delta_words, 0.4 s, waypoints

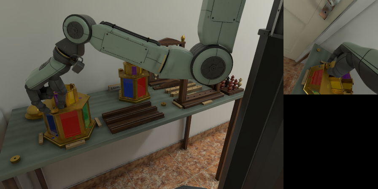R -283 268 473, -5 98 20, -97 0 -23, 7, tips 13 37 149, 26 74 151, 8 52 85, -13 50 75. Base. Camera 423, 0 43 90, 100 1 0

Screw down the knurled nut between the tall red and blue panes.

R right 0 open 3t507496499i495503499m500500500r500500500 B500500500
